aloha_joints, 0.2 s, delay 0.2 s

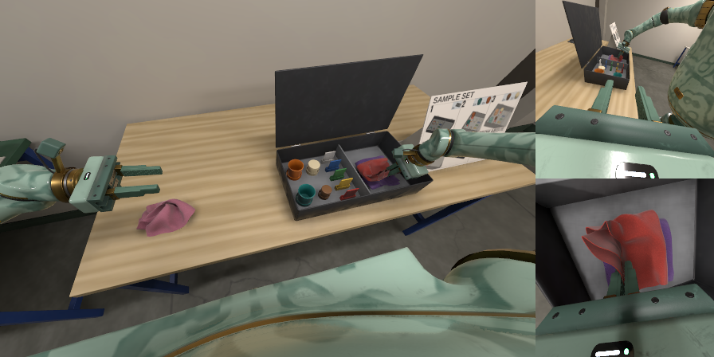R joints 85 77 -120 74 -73 45 -121, 413 -563 48, 24 16 -96, 97 -2 24, 3. L joints 60 70 -74 108 -36 61 -114, 398 171 282, -2 -98 -18, -100 2 0, 40. Torso joints 378. Base. Head -14 55. Camera 122 -17 604, 56 -14 -82, -24 -97 0
[1.054, 1.229, -1.292, 1.891, -0.629, 1.063, -1.992, 0.36, 1.476, 1.347, -2.102, 1.283, -1.275, 0.785, -2.116, 0.03, 0.378, 0.000, 0.000, 0.000, -0.242, 0.961]

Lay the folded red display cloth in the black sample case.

[1.054, 1.229, -1.292, 1.892, -0.629, 1.063, -1.992, 0.36, 1.481, 1.337, -2.106, 1.271, -1.284, 0.810, -2.115, 0.39, 0.378, 0.000, 0.000, 0.000, -0.242, 0.961]
